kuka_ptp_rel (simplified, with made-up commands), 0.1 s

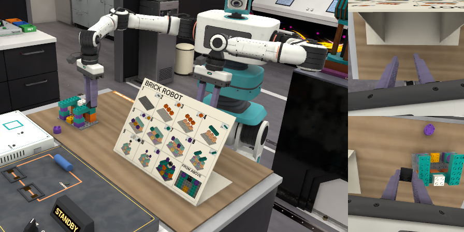R joints 100 54 -104 75 -83 86 38, 535 -391 134, 0 0 -100, -30 -95 -1, 31. L joints 101 28 -92 108 -91 87 75, 451 70 187, 21 -2 -98, -9 -100 0, 41. Torso joints 398. Base. Camera 1528 542 748, -79 -43 -44, -51 86 6

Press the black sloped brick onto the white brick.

R: PTP_REL {A1 0.51, A2 3.20, A3 0.25, A4 1.18, A5 -0.48, A6 0.56, A7 -3.92}
R: GRIP(14.5)
L: PTP_REL {A1 0.03, A2 -0.03, A3 0.01, A4 0.05, A5 0.01, A6 0.03, A7 0.08}
